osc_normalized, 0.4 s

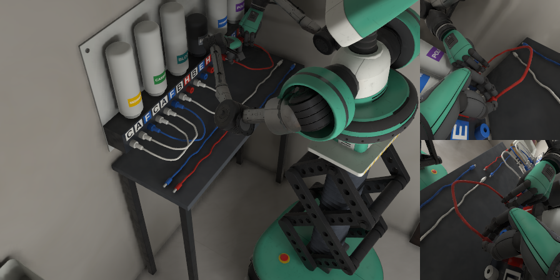R 587 -224 134, 17 -9 -98, -22 97 -13, 6, tips 15 35 124, 24 55 126, 6 56 126, -10 43 56, -22 41 51. L 565 -87 134, 17 -18 -97, -12 97 -20, 6, tips 15 -36 125, 25 -57 126, 6 -58 126, -10 -42 56, -22 -42 51. Base. Camera -391 1025 1241, 48 -49 -73, -73 -68 -3

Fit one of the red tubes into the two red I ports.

[0.034, 0.005, -0.001, 0.000, 0.000, 0.000, 1.00, 0.000, 0.000, 0.000, 0.000, 0.000, 0.000, 0.000, 0.000, 0.000, 0.000, 0.000, 0.000, 0.000, 0.000, 0.000, 0.036, 0.006, -0.003, 0.000, 0.000, 0.000, 1.00, 0.000, 0.000, 0.000, 0.000, 0.000, 0.000, 0.000, 0.000, 0.000, 0.000, 0.000, 0.000, 0.000, 0.000, 0.000, 0.000, 0.000, 0.000]
